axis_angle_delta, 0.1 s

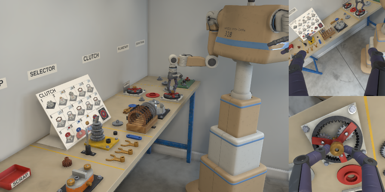R 243 -428 920, 0 0 -100, 96 27 0, 23, tips 0 -20 146, 0 20 147. L 248 386 1342, 36 -77 -53, -92 -21 -32, 126, tips 0 75 146, 0 -74 147. Base. Camera 1275 1130 1511, -43 -84 -32, -89 46 0

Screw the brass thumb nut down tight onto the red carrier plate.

right position: 0.0 0.0 0.0; rotation: 0.00 0.00 -1.00 29.5; gripper: 0.9; thumb: 0.0 1.3 -0.5; index: 0.0 -2.0 -0.8
left rotation: 0.83 -0.56 0.05 0.1
